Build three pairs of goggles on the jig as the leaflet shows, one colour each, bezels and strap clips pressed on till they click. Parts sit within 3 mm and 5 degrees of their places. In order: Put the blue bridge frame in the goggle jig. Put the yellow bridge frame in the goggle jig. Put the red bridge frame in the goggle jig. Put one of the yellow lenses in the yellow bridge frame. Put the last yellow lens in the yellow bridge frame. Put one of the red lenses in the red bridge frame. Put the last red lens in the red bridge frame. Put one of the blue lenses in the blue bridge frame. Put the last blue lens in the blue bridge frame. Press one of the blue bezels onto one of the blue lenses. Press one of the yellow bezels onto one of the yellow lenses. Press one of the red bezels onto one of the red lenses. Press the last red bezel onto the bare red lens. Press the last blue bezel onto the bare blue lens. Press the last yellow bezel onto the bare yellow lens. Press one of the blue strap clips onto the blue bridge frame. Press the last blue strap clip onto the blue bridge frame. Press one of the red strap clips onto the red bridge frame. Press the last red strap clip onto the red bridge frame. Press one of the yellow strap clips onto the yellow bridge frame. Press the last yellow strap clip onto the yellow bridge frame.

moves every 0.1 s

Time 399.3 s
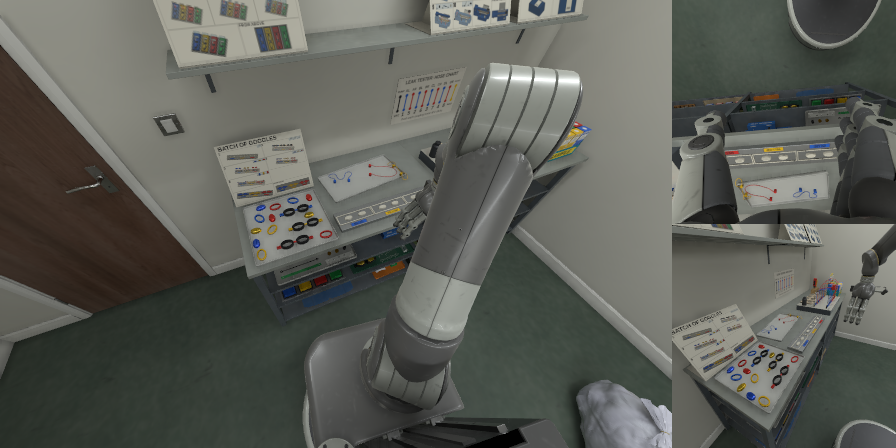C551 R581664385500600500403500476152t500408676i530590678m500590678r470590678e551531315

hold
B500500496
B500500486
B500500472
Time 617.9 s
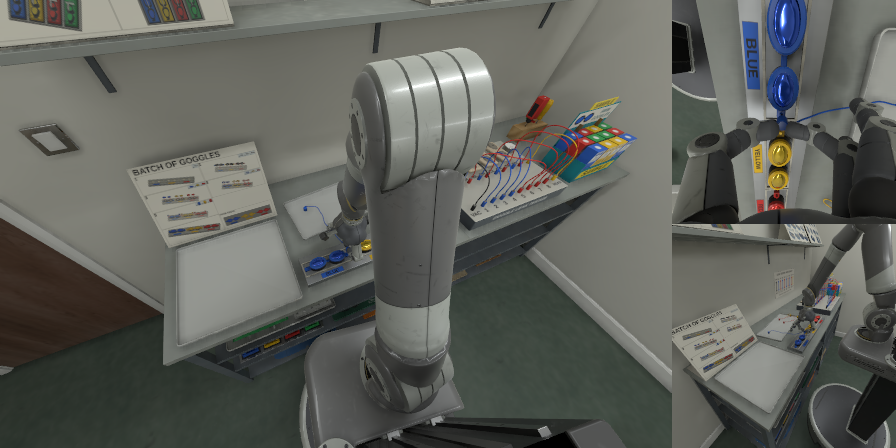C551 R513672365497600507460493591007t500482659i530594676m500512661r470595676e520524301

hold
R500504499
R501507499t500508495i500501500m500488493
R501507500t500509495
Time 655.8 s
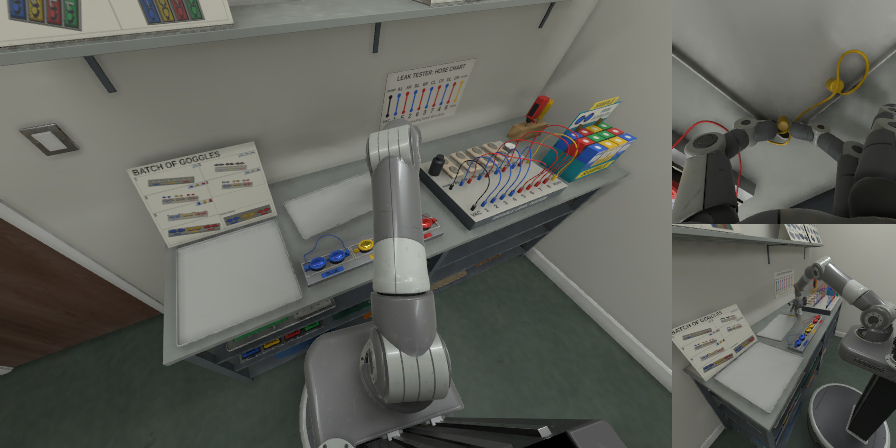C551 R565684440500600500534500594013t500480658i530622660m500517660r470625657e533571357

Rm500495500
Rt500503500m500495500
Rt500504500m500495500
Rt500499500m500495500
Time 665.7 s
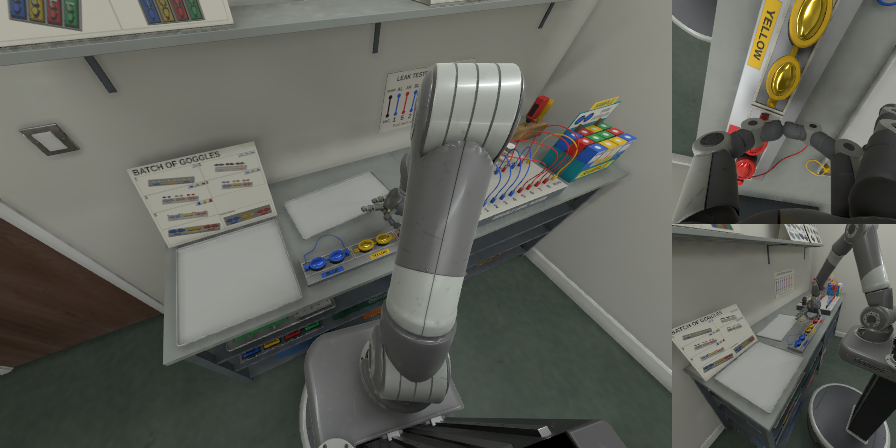C551 R556671387495600506429493570000t500488658i530623658m500508660r470623658e539531318

Rt500501499i500499501m500496499r500497502
Rt500501498i500496504m500496498r500493506
R501499507500501500500t500501499m500498499r500494505
R501498519501502500500t500497499i500499500m500504499r500500501
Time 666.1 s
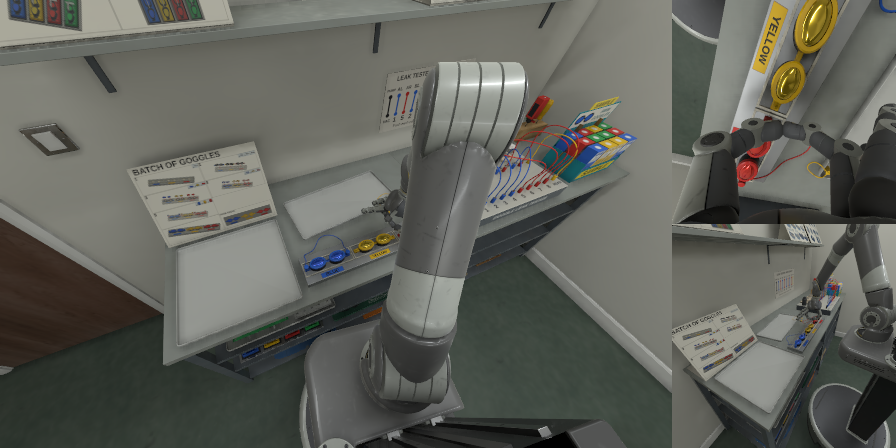C551 R557671388495600506429493571000t500487658i530621660m500507660r470619662e540531318

R502499534500504500500t500492500i500503497m500511500r500505496
R502500546499506500500t500490500i500505496m500512500r500506495
R503501549500507500500
R503502546500507500500
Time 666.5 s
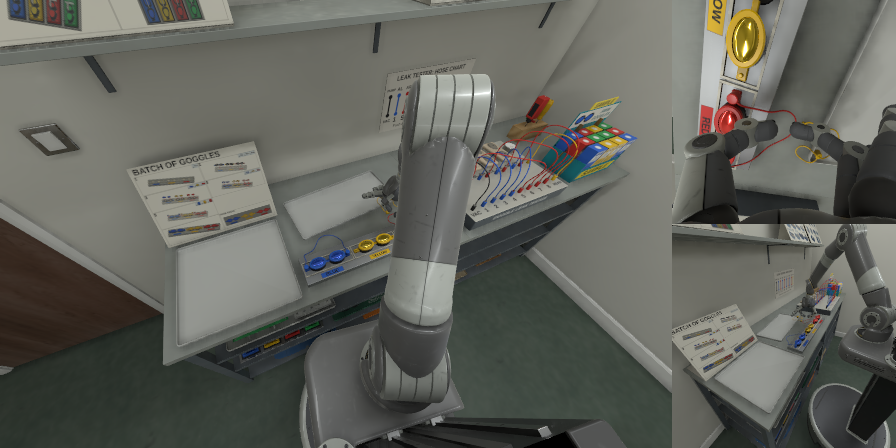C551 R557671406496600505436493576016t500479658i530625657m500518660r470624658e539538329

R502505537500507500500m500502500
R501510523501505500500
R500509511501503500500
hold
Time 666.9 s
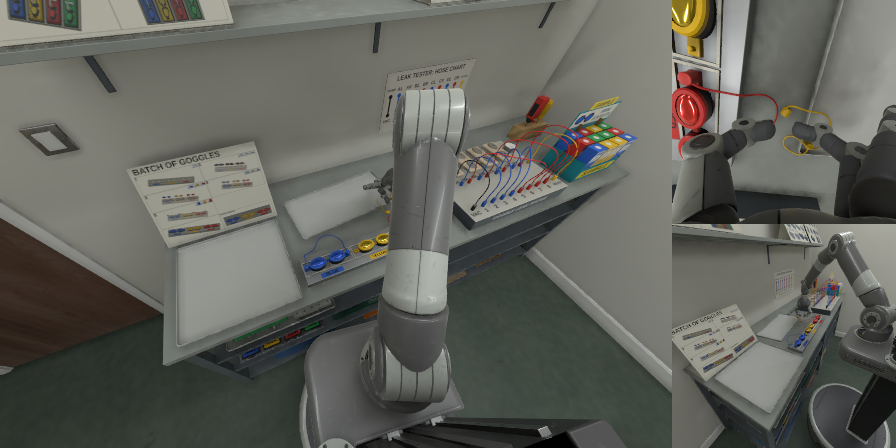C551 R558674417496600505442494581020t500477658i530625657m500520660r470624657e539546338

hold
R501500500
hold
R500500501502502499500t500499500m500501500
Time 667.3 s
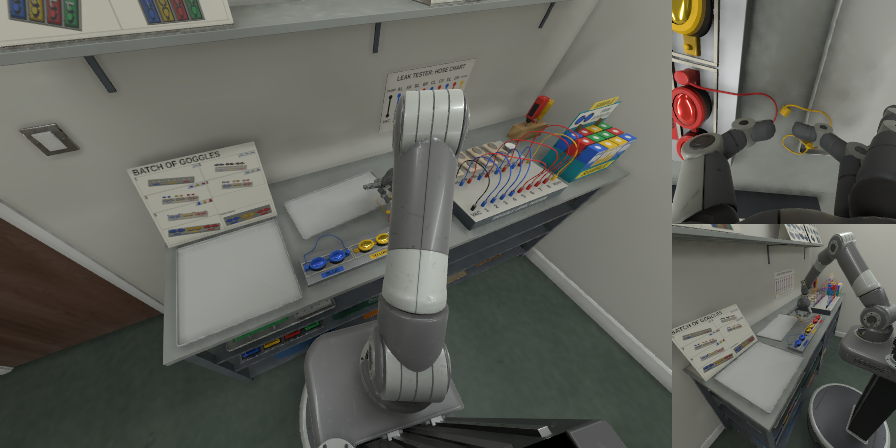C551 R558674418496600505442493581020t500477658i530625657m500520660r470624657e539546338

R498501503504505497500
R498503503505507496500
R498504501506509494500
R499504500507511493500
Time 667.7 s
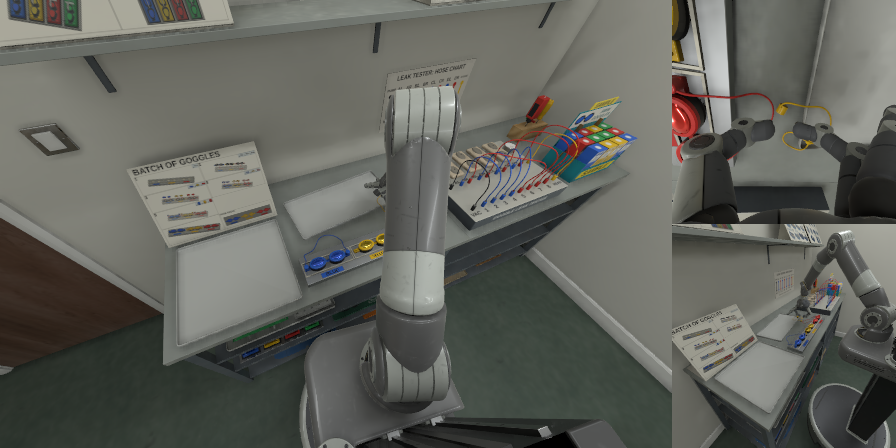C551 R558675419503599513451491586021t500477658i530625657m500521660r470624657e534544336

R498504500507512492500
R498505500507512491500
R498506499506511491500
R498505499506512491500
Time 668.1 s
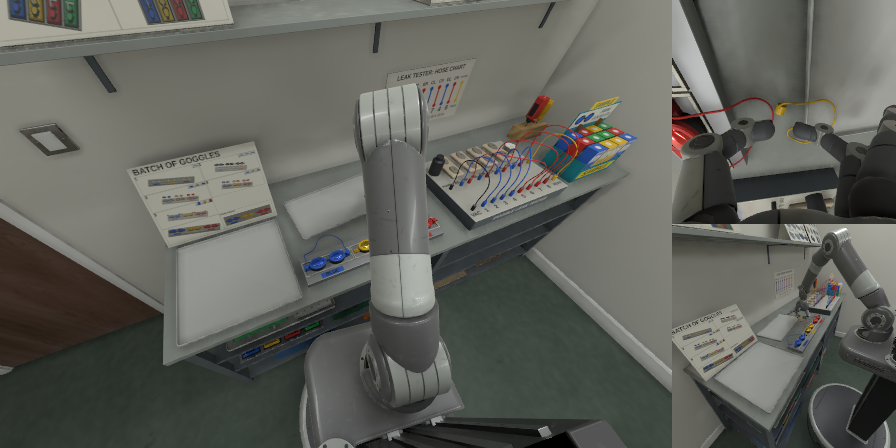C551 R557678419518596521466486593021t500476658i530625657m500521660r470624657e522544335

R498504500506512491500
R498504500505512491500
R498504499505512490500
R499504500504511490500
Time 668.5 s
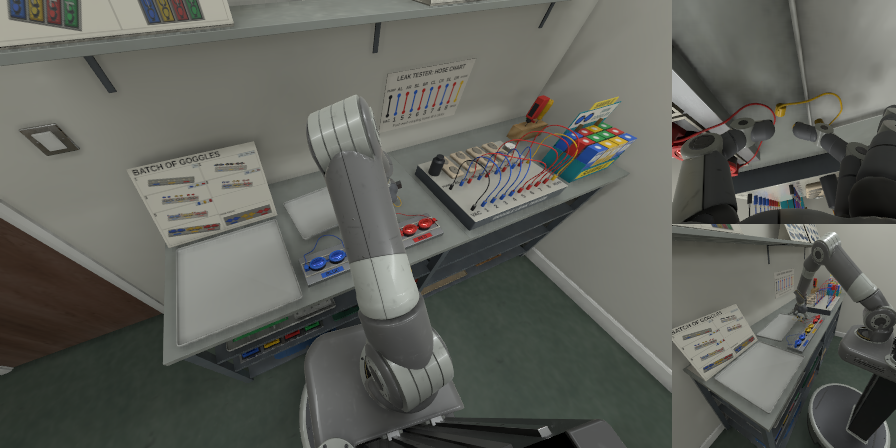C551 R557679419535591524482482597021t500476658i530625657m500521660r470624657e504550335

R499505500503510492500
R499504500502507494500
hold
hold
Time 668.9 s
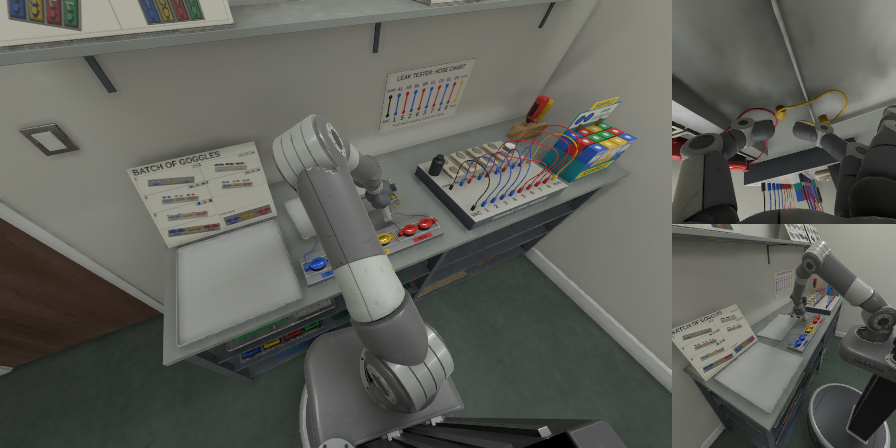C551 R557680419545587522491479597021t500476658i530625657m500521660r470624657e493557336

hold
hold
R500505500500502497500
R500510500501505494500
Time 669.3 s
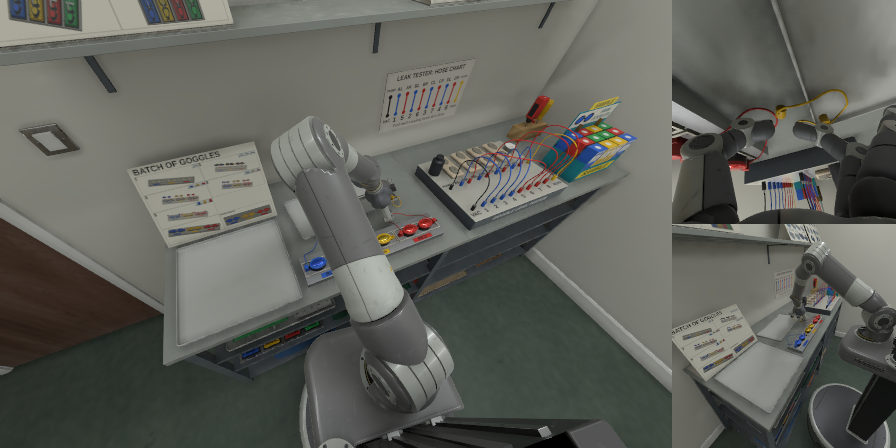C551 R557681419546586522492480598021t500476658i530625657m500521660r470624657e490559336

R499511500501505493500
R499509500500505493500
R501506500
R500505501
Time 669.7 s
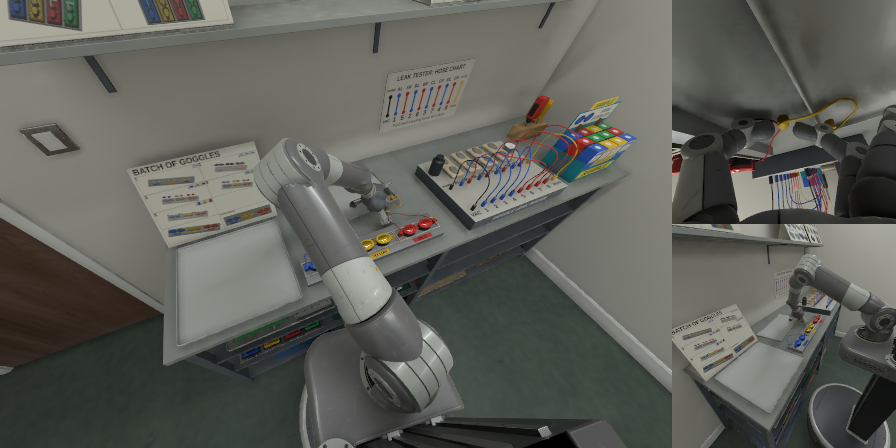C551 R557685419555581519497480598021t500476658i530625657m500521660r470624657e482568337

R501503500
hold
hold
hold
Rt500505500m500495500
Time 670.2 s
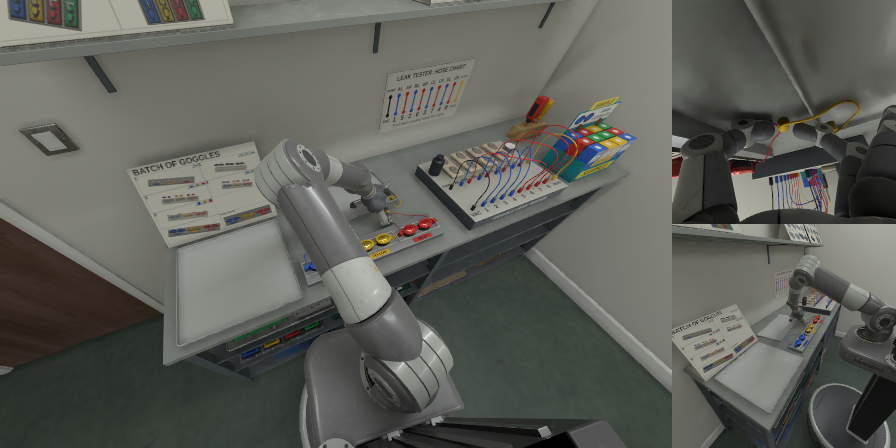C551 R557686419555581519497480598021t500476658i530625657m500521660r470624657e482569337

hold
Rt500505500m500495500
Rt500504500m500495500
Rt500503500m500495500
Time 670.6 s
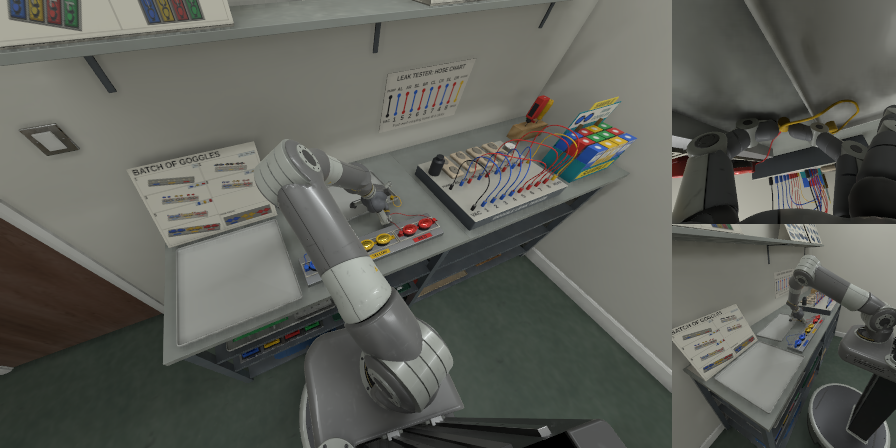C551 R557686419555581519496480598010t500482658i530625657m500515660r470624657e482569337

Rt500503500m500495500
Rt500501500m500500499
Rt500501499i500499501m500496498r500499501
Rt500503498i500496504m500493496r500496504
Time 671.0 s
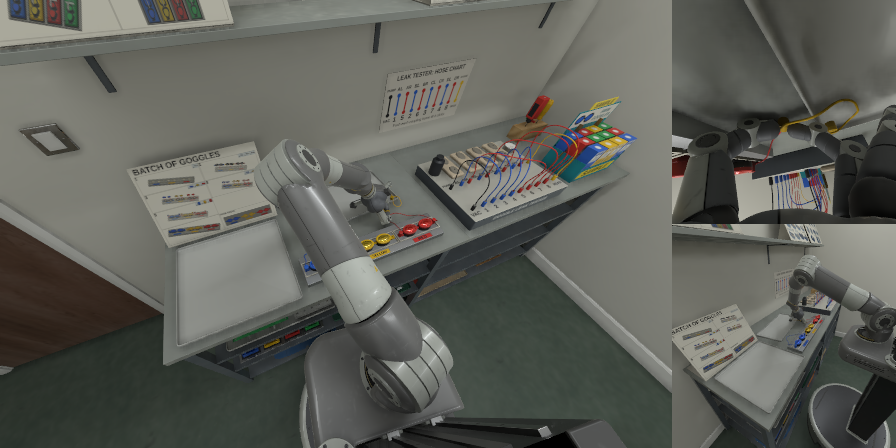C551 R557686419555581519496480598008t500483658i530625657m500514660r470624658e482569337

Rt500505497i500492506m500490495r500493506
Ri500492507r500491507
Ri500492506m500491496r500490507
R500499500i500492506r500494505
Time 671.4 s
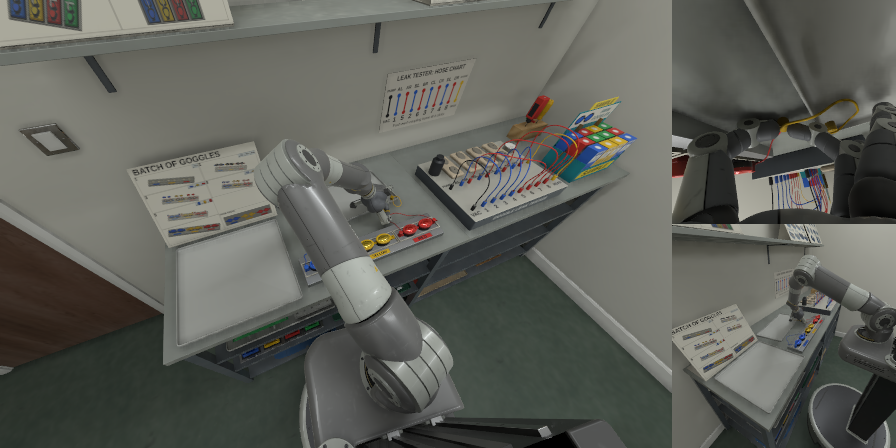C551 R557686419555581519497480598008t500482658i530615665m500514660r470609670e482569337

R500496500i500492506r500498502
R500494499500498501500i500492505
R500494499500494504500i500492505r500499500
R501495499500492505500i500496503
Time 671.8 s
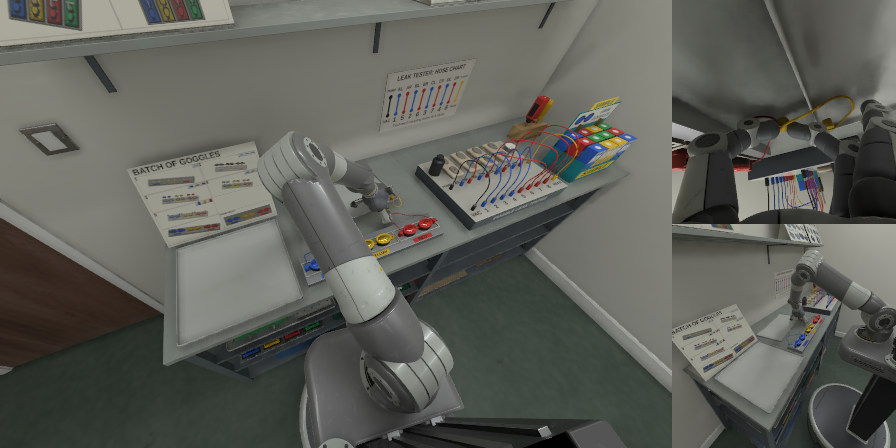C551 R557684419551583522491479597008t500482658i530605671m500514661r470606672e485565336

R501496499500491506500i500495503
R500497499499491506500i500497501
R501497498499491506500i500502499
R500497498499491506500
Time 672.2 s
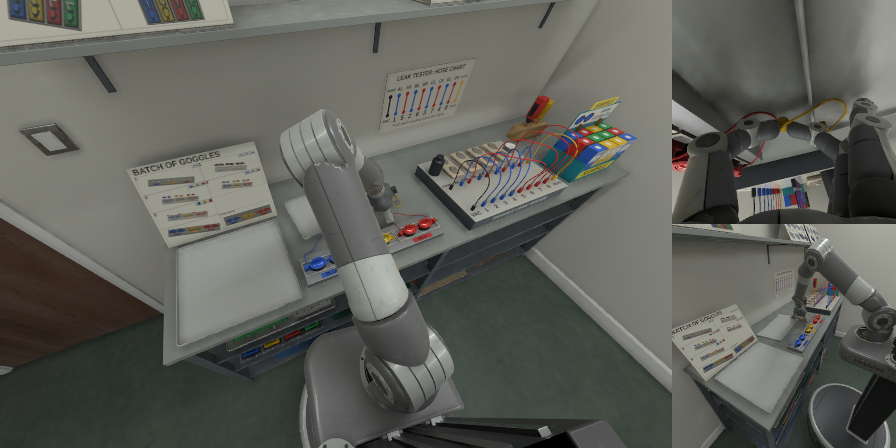C551 R557682418540587527479479596008t500482658i530601675m500514661r470602674e496555336

R500497498499492506500
R500497499499492507500
R500498498499491507500
R500498497498491506500
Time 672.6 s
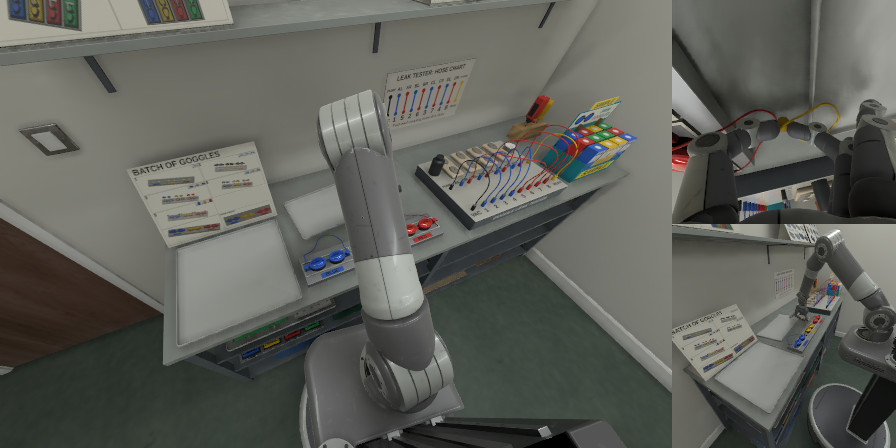C551 R556682417528591530469479593008t500482658i530606672m500514661r470602674e510547335

R499497498498491506500
R499498498498491506500
R500499497498492506500
R499499497497492506500
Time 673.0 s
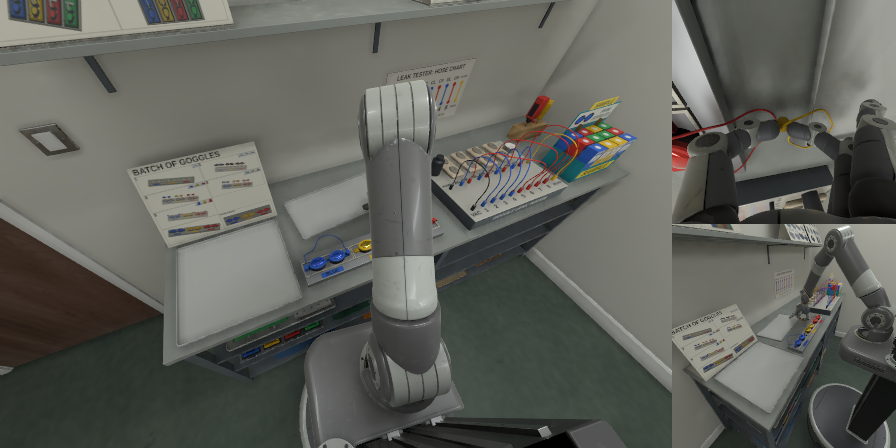C551 R556681416516594530458479588008t500482658i530606672m500514661r470602674e525542333

R498498498497491506500
R499499497498491506500
R499499497498491506500
R498499497497491506500
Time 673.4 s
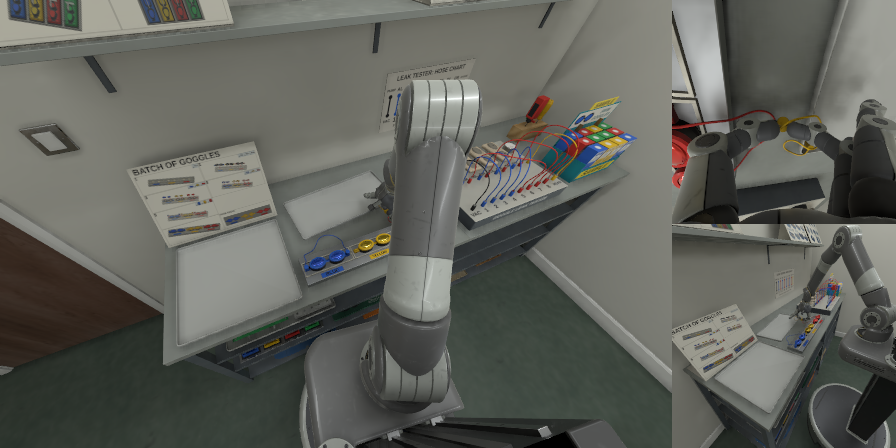C551 R555680415505596528447478582008t500482658i530606672m500514661r470602674e538540332

R498499498496492506500
R499499498496492506500
R498500497497491506500
R498499497497491505500
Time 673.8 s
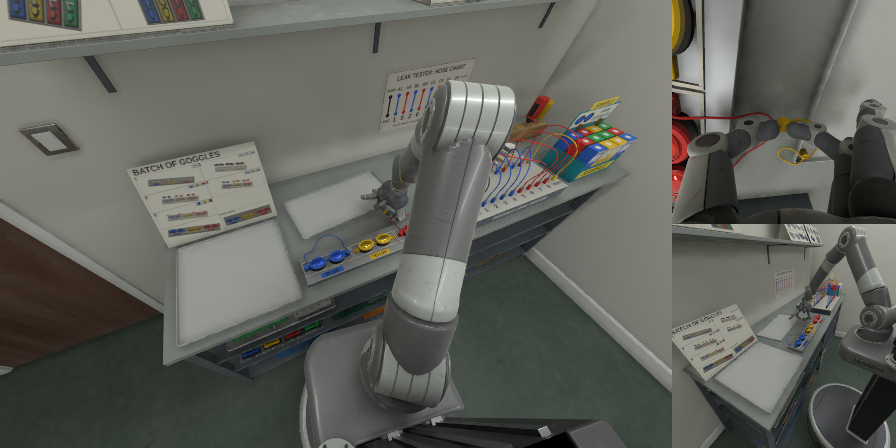C551 R553680414493597523438478576008t500482658i530606672m500514661r470602674e548541331

R498499496496491505500e513504501
R498500497496491505500
R498500497496491505500
R498500497496492505500
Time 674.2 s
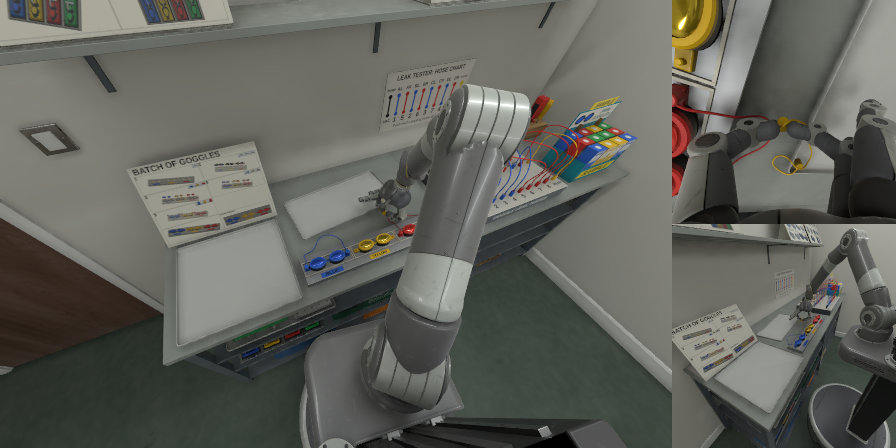C551 R552680412484597515430478567008t500482658i530606672m500514661r470602674e554543332

R497499497496492504500
R498499497495491504500
R497500497495491504500
R498500497495491504500
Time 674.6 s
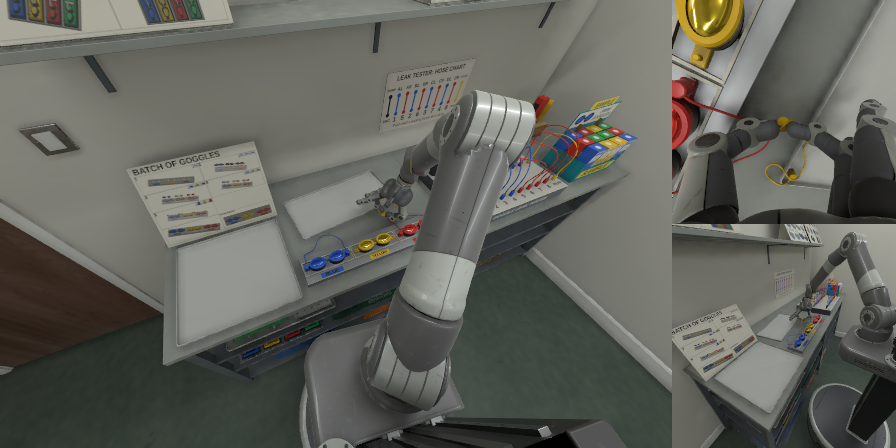C551 R551679411477597506422478559008t500482658i530606672m500514661r470602674e558545333

R497500497495491504500
R497501497495492504500
R498501498495492503500
R497501497495491503500
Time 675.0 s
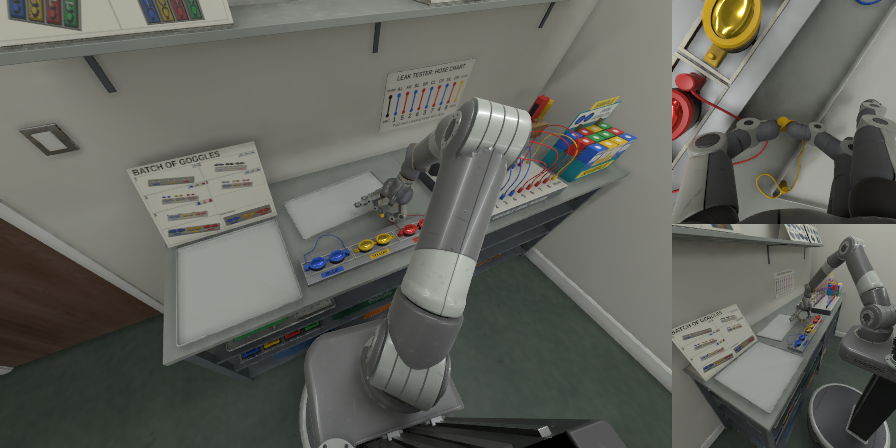C551 R550679409472596495416478549008t500482658i530606672m500514661r470602674e561550337

R496501497495491503500
R497501497495491503500
R498500498495491503500
R497501498494491503500
